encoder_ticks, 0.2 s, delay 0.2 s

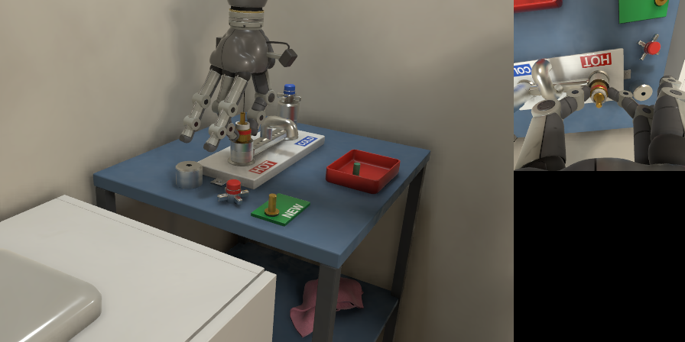R joints 3 42 15 94 -28 53 -86, 644 82 88, 0 1 -100, 0 100 1, 26, tips 0 -26 175, 30 108 170, 0 23 178, -30 107 171. Torso joints 788. Base. Camera 51 741 369, 59 -71 -38, -75 -66 4
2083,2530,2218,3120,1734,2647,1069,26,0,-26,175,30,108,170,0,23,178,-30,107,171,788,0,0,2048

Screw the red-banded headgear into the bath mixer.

1995,2522,2097,3115,1847,2643,1524,11,0,-18,173,30,107,170,0,8,173,-30,99,175,788,0,0,2048
